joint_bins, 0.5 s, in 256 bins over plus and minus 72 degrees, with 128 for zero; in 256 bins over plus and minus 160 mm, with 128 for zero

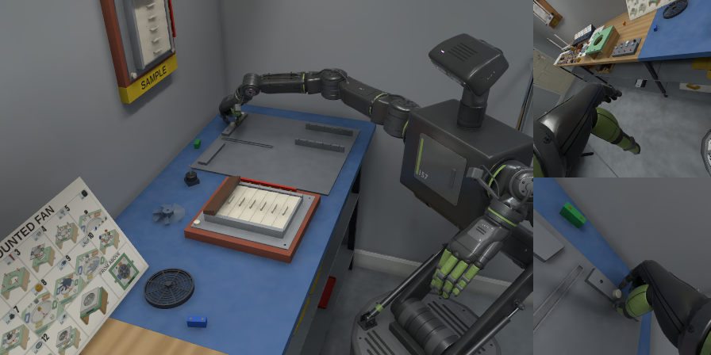R joints 97 88 -104 51 68 -51 16, 331 -839 835, -20 -21 -95, 67 -74 2, 14, tips 15 27 124, 15 67 125, 7 43 74, -10 40 66, -21 40 59. L joints 102 87 -62 140 92 -93 52, 321 299 1001, 0 0 -100, -100 0 0, 96, tips 15 12 123, 21 -106 124, 4 -106 125, -13 -107 122, -28 -104 102. Torso joints 291. Base. Camera 976 776 1744, -36 -74 -56, -89 46 -3

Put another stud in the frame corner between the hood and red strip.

128 128 128 128 128 128 128 20 128 131 128 129 124 128 128 128 128 128 128 128 128 128 128 128 128 128 128 128 128 128 255 128 128 128 128 128 128 128 128 128 128 128 128 128 128 128 128 128 128 128
